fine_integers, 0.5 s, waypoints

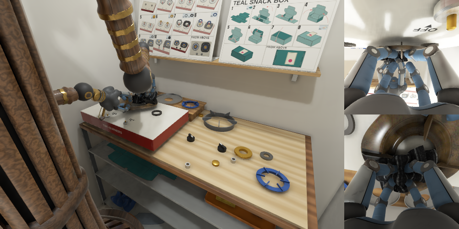R 641 -169 949, -2 3 -100, 85 52 0, 21, tips 0 -23 176, 21 -2 176, -2 17 176, -21 -3 176. L 521 -83 948, 79 -32 -52, -8 79 -60, 32, tips 0 23 176, 24 -3 177, 0 -29 179, -29 0 179. Base. Camera -374 -473 1362, 88 11 -47, 12 -99 -1
64140,-16950,94941,-15204,-27147,-230,2061,0,-2280,17603,2052,-230,17578,-180,1742,17567,-2129,-325,17593,52104,-8291,94825,-4377,21571,-6832,3195,0,2276,17642,2432,-266,17707,-17,-2879,17893,-2909,-3,17893,0,0,0

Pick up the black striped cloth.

64166,-16970,94891,-15196,-27119,-205,537,0,1130,15180,-2467,44,13708,-4,-2688,13526,2534,-8,13635,52398,-8394,93957,-4374,21627,-6831,1962,0,1830,17926,1823,25,17933,-17,-1967,17888,-1924,30,17906,4,8,2
